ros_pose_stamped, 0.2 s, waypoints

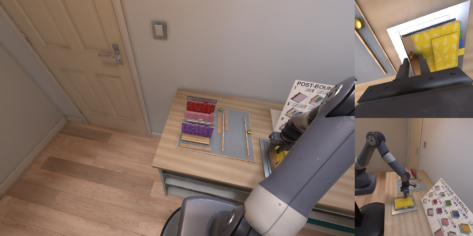R 471 -225 47, -1 -1 -100, 1 -100 1, 27. Base. Camera 16 170 731, 62 14 -77, 22 -97 0
pose: {position: {x: 0.4712, y: -0.2247, z: 0.0475}, orientation: {x: 1.000, y: 0.007, z: -0.005, w: 0.003}}
gripper: {position: 0.0270}
base: {forward: 0.0000, left: 0.0000, turn_left: 0.000}

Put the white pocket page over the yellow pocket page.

pose: {position: {x: 0.4715, y: -0.2230, z: 0.0928}, orientation: {x: 1.000, y: 0.011, z: -0.001, w: 0.002}}
gripper: {position: 0.0150}
base: {forward: 0.0000, left: -0.0001, turn_left: 0.000}
